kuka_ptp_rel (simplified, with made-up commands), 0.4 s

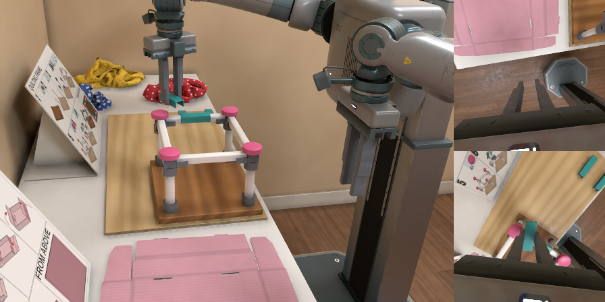R joints 102 22 -93 98 -79 90 -40, 586 -54 215, -1 -1 -100, -90 -43 1, 26. L joints 84 95 -64 141 105 -101 46, 313 450 221, 0 0 -100, -2 -100 0, 31. Torso joints 695. Base. Camera 713 1100 640, -21 -87 -45, -97 22 4

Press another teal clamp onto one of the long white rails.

R: PTP_REL {A1 0.14, A2 -12.74, A3 -0.52, A4 -14.15, A5 0.57, A6 -0.32, A7 15.33}
R: GRIP(0.1)
L: PTP_REL {A1 0.06, A2 -0.12, A3 0.09, A4 0.08, A5 0.10, A6 -0.11, A7 0.21}
